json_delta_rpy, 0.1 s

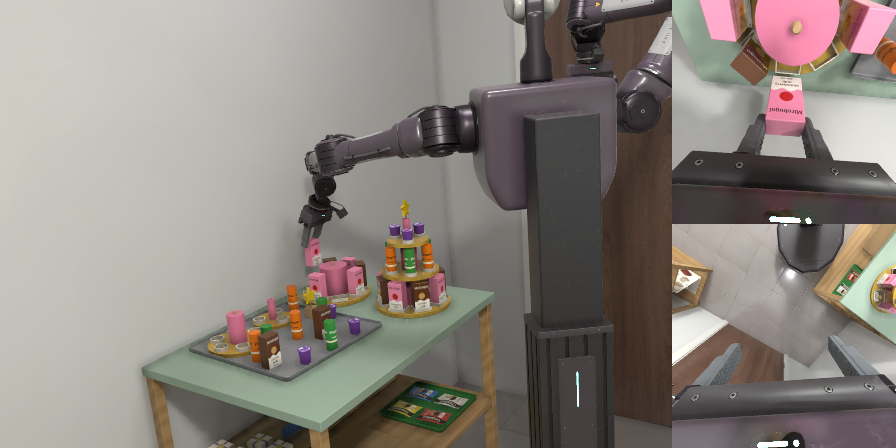R 376 -237 521, 0 0 -100, 0 100 0, 110. L 591 581 170, 24 32 -92, -79 61 0, 43. Base. Camera -1534 467 730, 97 1 -23, -1 -99 -10

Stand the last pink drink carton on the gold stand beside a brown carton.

{"right": {"position": {"x": -0.5, "y": 0.1, "z": 0.2}}, "left": {"position": {"x": -0.1, "y": 0.1, "z": -16.2}, "grip": 0.35}}
